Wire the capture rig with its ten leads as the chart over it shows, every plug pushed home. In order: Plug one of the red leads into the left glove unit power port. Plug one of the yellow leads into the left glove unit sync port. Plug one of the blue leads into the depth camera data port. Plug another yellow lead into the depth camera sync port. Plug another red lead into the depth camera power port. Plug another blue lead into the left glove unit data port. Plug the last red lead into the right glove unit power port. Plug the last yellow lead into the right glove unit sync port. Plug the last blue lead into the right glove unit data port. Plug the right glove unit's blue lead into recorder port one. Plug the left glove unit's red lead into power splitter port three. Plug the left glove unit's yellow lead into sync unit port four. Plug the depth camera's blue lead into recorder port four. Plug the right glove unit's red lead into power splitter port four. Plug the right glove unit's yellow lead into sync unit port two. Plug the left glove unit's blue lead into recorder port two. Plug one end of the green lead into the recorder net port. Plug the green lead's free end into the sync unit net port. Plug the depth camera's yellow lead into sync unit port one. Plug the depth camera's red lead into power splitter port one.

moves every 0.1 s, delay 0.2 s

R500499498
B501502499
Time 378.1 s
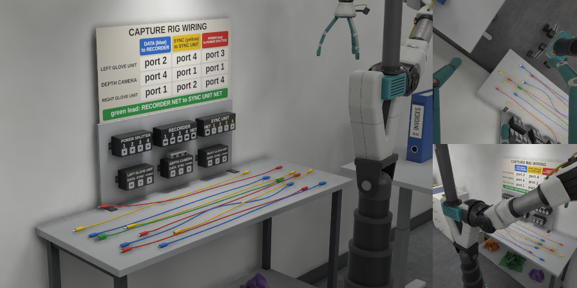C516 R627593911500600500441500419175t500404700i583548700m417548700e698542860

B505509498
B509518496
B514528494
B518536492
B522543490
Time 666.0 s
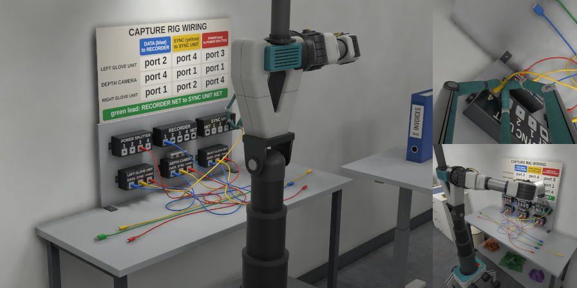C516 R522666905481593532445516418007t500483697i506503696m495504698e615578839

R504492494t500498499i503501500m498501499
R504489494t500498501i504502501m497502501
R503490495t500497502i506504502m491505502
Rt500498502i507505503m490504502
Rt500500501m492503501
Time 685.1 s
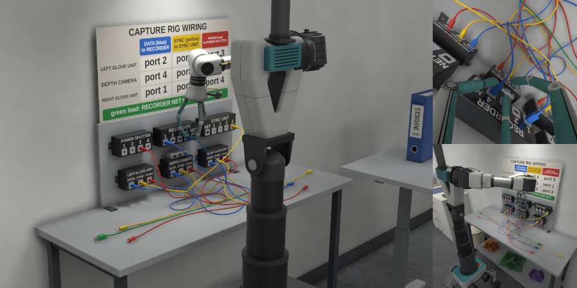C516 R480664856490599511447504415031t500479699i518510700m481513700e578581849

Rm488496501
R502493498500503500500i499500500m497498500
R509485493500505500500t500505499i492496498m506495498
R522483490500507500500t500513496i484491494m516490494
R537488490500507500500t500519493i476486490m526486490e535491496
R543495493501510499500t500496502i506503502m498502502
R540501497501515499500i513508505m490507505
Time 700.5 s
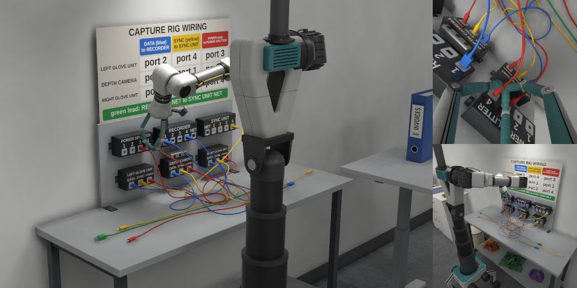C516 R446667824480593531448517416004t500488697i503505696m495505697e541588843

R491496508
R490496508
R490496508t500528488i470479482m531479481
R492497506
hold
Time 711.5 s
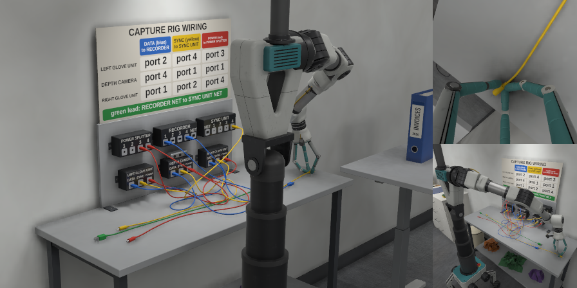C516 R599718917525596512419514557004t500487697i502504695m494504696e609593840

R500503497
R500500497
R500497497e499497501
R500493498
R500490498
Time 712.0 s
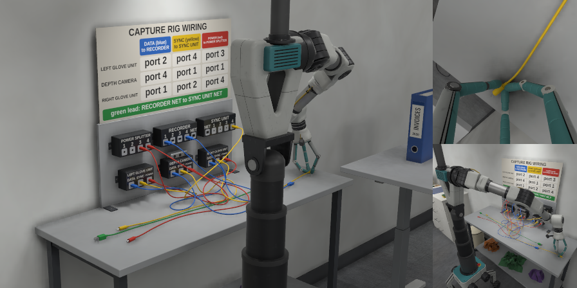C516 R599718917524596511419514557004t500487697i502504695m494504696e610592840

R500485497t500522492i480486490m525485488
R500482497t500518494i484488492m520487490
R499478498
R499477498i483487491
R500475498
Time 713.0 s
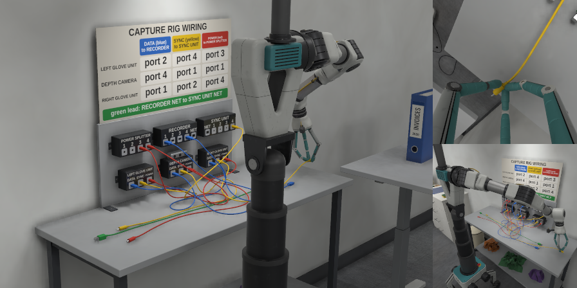C516 R599704917524596512419513557004t500487698i503505696m494504697e617584838

R494488494500495500500
R488477490500490500500
R478465484500486500500
R471461479500483500500
R466462477500482500500
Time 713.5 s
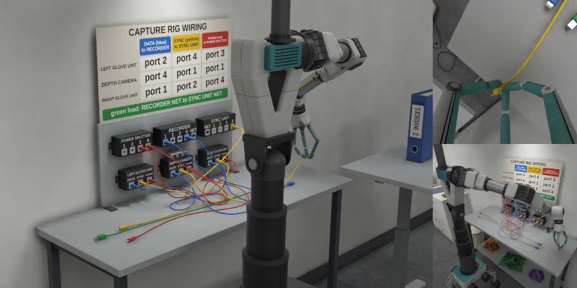C516 R596698915523596514414514549004t500487698i503505696m494504697e621581836

R467468477499481500500t500520493i481487490m522485489
R469475479499479500500t500523491i477484487m526483486
R471480480499478500500t500518494i483488491m520486490
R469482478500477500500
R465481476500477500500
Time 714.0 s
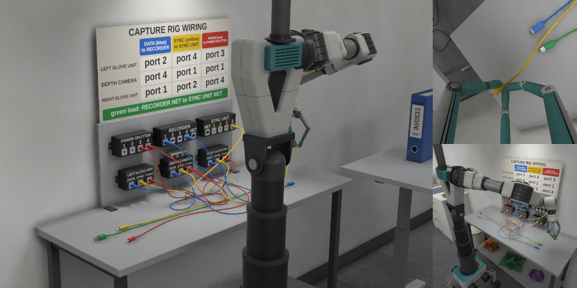C516 R581685906518596519403514522004t500487698i503504696m494504697e628577832

R462481474500477500500t500518493
R460481473499477500500
R460480473499476500500
R459480473499476500500
R459480473500476500500
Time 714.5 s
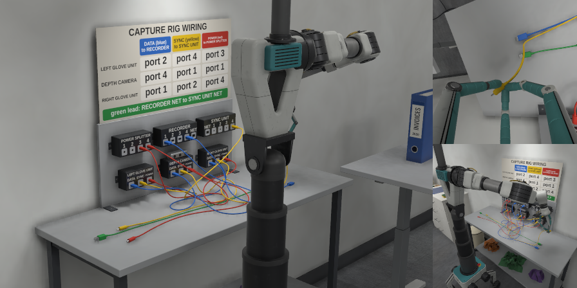C516 R565678896511596524402514487004t500487698i503505696m494504697e630576831

R459480473500477500500
R459480474499477500500
R460481474499477500500
R462483476499477500500
R466484480500477500500
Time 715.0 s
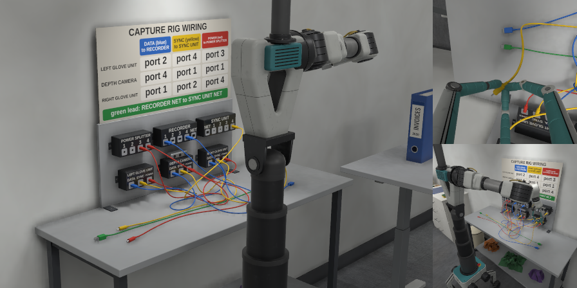C516 R549670886503597526411514457004t500487698i503505696m494504697e628576831

R470487485500476501500
R471490490499477501500e493497506
R463492498499480500500e482498512
R455495506500483500500
R454500514500485500500
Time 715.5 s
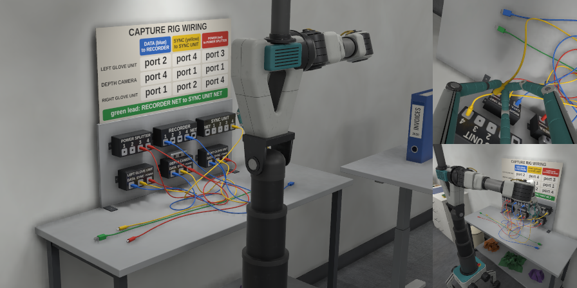C516 R532665879493597524433513427004t500487698i503505696m494504697e623575835

R461504519500487500500
R471504519500490500500
R481504516501493500500
R489502509501496501500
R495500504
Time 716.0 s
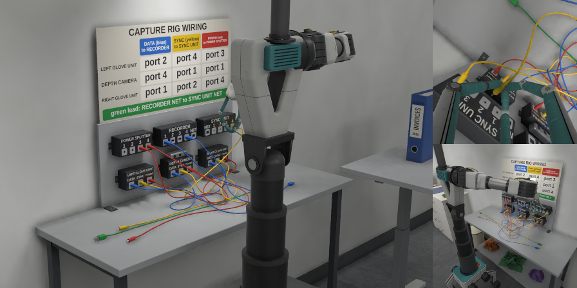C516 R516666886489597522447513416004t500487698i503505696m494504697e610578842

Rm521486489
hold
hold
R499499500500499499500
R497499502500498498500
R495498503
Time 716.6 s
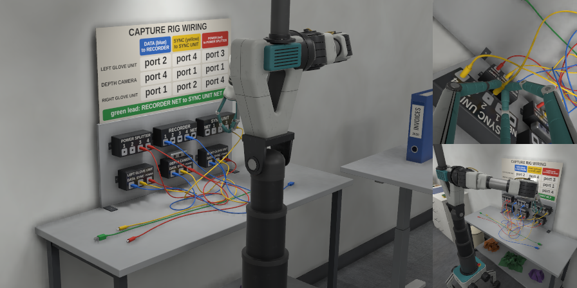C516 R515667888488597523449513415004t500487698i503505696m494504697e609578842

R494498503
R495498503
R495498504
R495498504
R495498503
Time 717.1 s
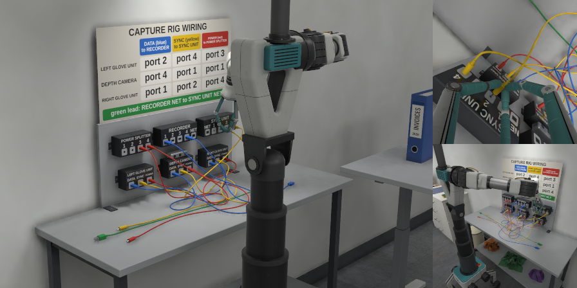C516 R513667890489597522450514414004t500487698i503505696m494504697e606578843

R497499501503500503500
R498499500505500506500t501521492i478486488m524483486
R500499498507500507500t501523491i474483486m527481484
R500499498507500507500t501526489i471481483m530479481
R499499498505500506500t501526489
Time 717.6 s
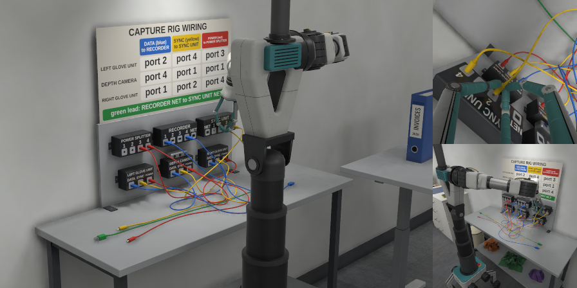C516 R512667891485595526450515415004t500487698i503505696m495504697e608579842

Rt501526489i471482483
Rt501526489
hold
R498497500501500500500
hold
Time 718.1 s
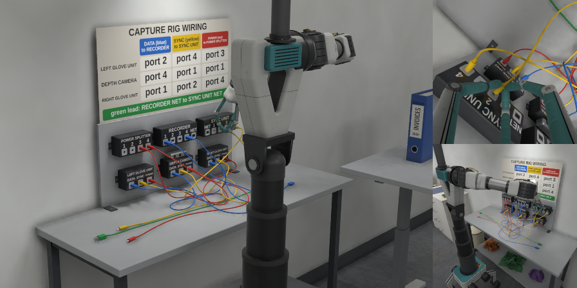C516 R512667891480593530449516416004t500487697i503505695m495504697e611579841

hold
hold
R496497501
R495497503
R493497504
R493497504
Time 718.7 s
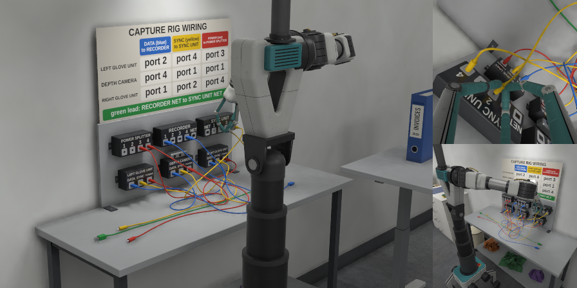C516 R511667891480593530449516416004t500487697i503505695m495505697e611579841

R492496505
R491495506
R489495507
R488495508t501525490i471482484m528478482
hold
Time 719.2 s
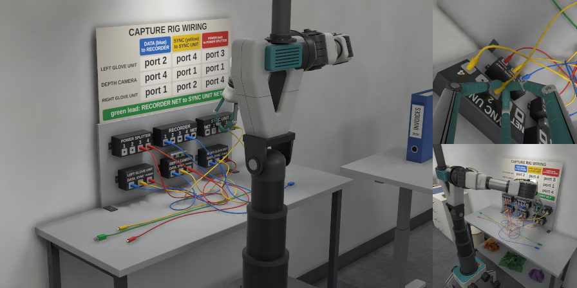C516 R510667893481594530448516416004t500488697i504505696m496505696e608579842

R492496504t500526489i471481484m529480483
R496497501
R500498498
R501498498
R500498498
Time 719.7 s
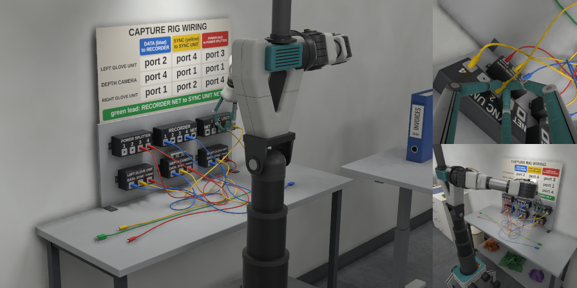C516 R510667893481593530448516416004t500488697i505505696m497505697e608580842

Re503497499
hold
Ri472481484m530480481
hold
hold
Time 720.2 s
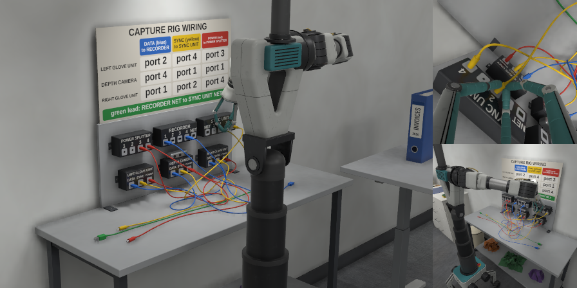C516 R510667893480593530449517416004t500488697i504505696m497505697e609579842

R500498498t500513495i485490493m516490492
R501498498t500501500i500500501m500500501
R501498497t500499500i501500500m499500500
R502498496t500499500i501500500m499500500
R502498496t500499499i502500499m499500499
R503497496t500498500i502501500m499501500
R504492495t500497500i504502500m498501499
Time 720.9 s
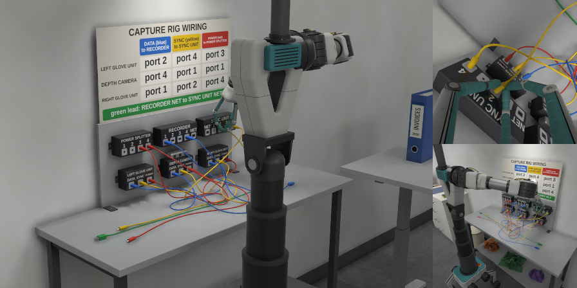C516 R510666892480593531449517416009t500485697i506506696m494506698e610579842

R505489494t500498500i503501500
R504490494i504502500m495502500
R502494496t500499501i506502502m492503502
Rt500498502i506502503m492503502
Rt500498502i505501502
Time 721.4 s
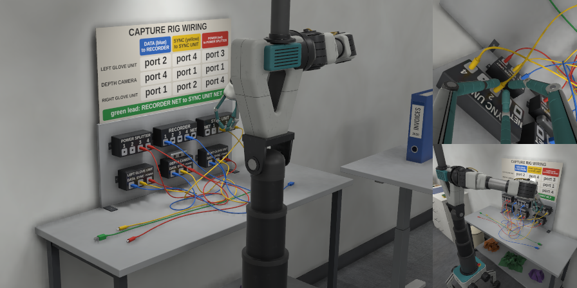C516 R512664891480593531449517416018t500482697i512509697m488509698e612578841

Rt500498501m497501501
Ri502500501
R504496494500502500500m499500500
R511493487500506500500
R520489478500512500500
R528486470499517500500
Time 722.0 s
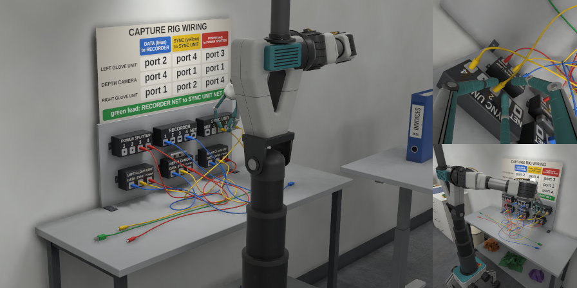C516 R512663890480593531448517416028t500480699i518510700m483511700e612578841

R534486466499520500500
R540489464499522500500
R542495467499523500500
R541501472499524500500
R538508479498524499500
